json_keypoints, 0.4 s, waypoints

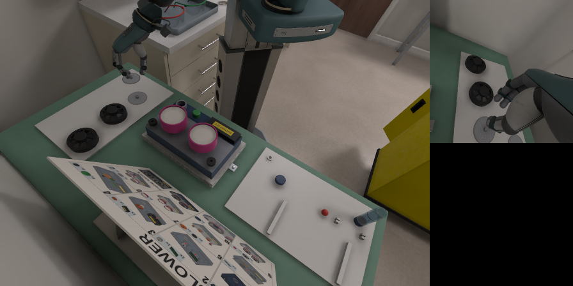R 125 -493 153, 5 0 -100, 4 -100 0, 27, tips 15 27 125, 24 69 126, 7 68 125. Base. Camera 716 -421 563, -54 20 -81, 26 96 6
{"arm": {"points": [119.5, -492.6, 272.9, 124.2, -469.3, 153.0, 125.9, -516.3, 153.1], "thumb": [15.5, 26.5, 124.6], "index": [23.9, 69.2, 125.9], "middle": [6.6, 67.8, 125.3]}, "base": [0.0, 0.0, 0.000]}

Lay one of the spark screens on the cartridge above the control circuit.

{"arm": {"points": [77.4, -515.7, 212.9, 77.3, -496.0, 92.9, 77.6, -535.7, 93.0], "thumb": [15.4, 32.1, 123.4], "index": [23.7, 62.3, 124.8], "middle": [6.6, 64.3, 124.2]}}
